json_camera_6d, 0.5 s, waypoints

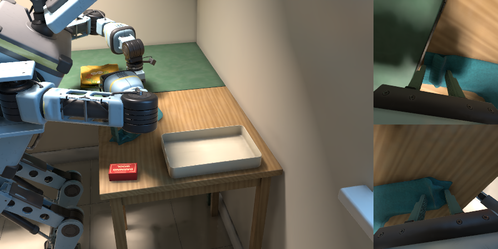R -237 37 1369, 3 84 55, -52 48 -70, 42. L -209 -126 1636, 3 86 50, 40 45 -80, 46. Base. Camera 756, 0 -85 -52
{"right": {"position": [-0.237, 0.037, 1.369], "rotation": [0.854, 0.264, -0.449, -0.520, 0.483, -0.705], "gripper": 0.042}, "left": {"position": [-0.209, -0.126, 1.636], "rotation": [0.917, -0.225, 0.328, 0.397, 0.451, -0.800], "gripper": 0.046}, "base": [0.000, 0.000, 0.000]}

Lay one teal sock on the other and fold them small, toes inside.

{"right": {"position": [-0.230, 0.033, 1.380], "rotation": [0.854, 0.265, -0.448, -0.520, 0.478, -0.708], "gripper": 0.000}, "left": {"position": [-0.203, -0.117, 1.626], "rotation": [0.917, -0.228, 0.327, 0.397, 0.450, -0.800], "gripper": 0.001}, "base": [0.000, 0.000, 0.000]}
